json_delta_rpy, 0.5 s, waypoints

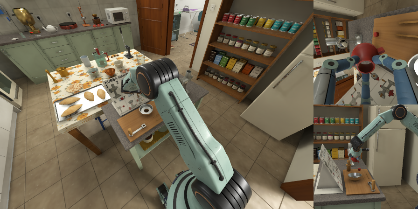R 576 -110 184, 7 -80 -59, 36 58 -73, 33, tips 0 -24 145, 21 12 145, -23 13 146. Base. Camera 41 173 731, 59 -31 -75, -47 -88 0

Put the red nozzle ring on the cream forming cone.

{"arm": {"position": {"x": 37.3, "y": -174.2, "z": -33.4}, "rotation": {"roll": -32.8, "pitch": 8.3, "yaw": 10.1}, "grip": 0.14, "thumb": {"thumb_x": 0.0, "thumb_y": 19.8, "thumb_z": -9.8}, "index": {"index_x": -24.4, "index_y": -14.0, "index_z": -14.7}, "middle": {"middle_x": 25.7, "middle_y": -15.7, "middle_z": -15.0}}}
